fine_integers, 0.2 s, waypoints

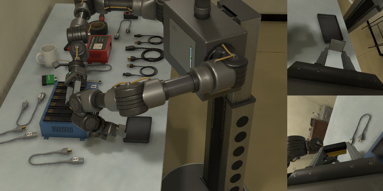R 579 -68 1034, 43 75 -50, 28 -64 -71, 69. L 440 58 901, -66 -18 -73, -51 82 26, 42. Base. Camera 869 1423 2182, -29 -74 -61, -92 39 -3
57889,-6791,103408,-21663,-880,-6620,6904,44046,5849,90090,7739,-22661,-581,4199,0,0,0

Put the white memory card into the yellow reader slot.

56216,-7724,103692,-20694,-1337,-6831,5928,44126,5074,90387,9387,-19739,-636,3206,-1,2,0
